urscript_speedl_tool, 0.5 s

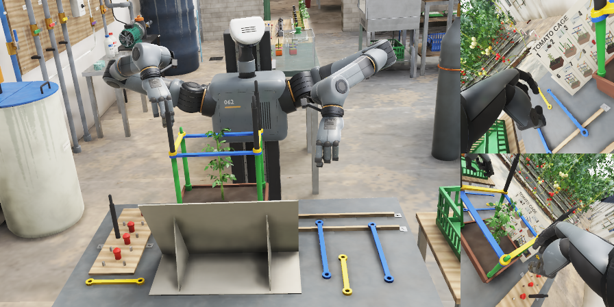R -243 531 1491, 2 100 -5, 33 -6 -94, 29, tips 17 24 123, 26 70 125, 6 70 125, -13 40 66. L 225 649 1341, 0 100 0, 26 0 97, 14, tips 17 -25 108, 26 -68 109, 6 -44 75, -13 -41 67. Base. Camera 910, -3 40 91, 100 8 0

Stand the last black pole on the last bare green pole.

speedl(in_tool([-0.192, -0.018, 0.130, 0.00, 0.01, 0.11]), a=5) # right
rq_move(178) # right
set_thumb([0.000, 0.000, 0.000]) # right
set_index([0.000, 0.000, 0.000]) # right
set_middle([0.000, 0.000, 0.000]) # right
set_ring([0.000, 0.000, 0.000]) # right
speedl(in_tool([0.000, 0.000, 0.000, 0.00, 0.00, 0.00]), a=5) # left
rq_move(217) # left
set_thumb([0.000, 0.000, 0.000]) # left
set_index([0.000, 0.000, 0.000]) # left
set_middle([0.000, 0.000, 0.000]) # left
set_ring([0.000, 0.000, 0.000]) # left
set_base([0.000, 0.000, 0.000])
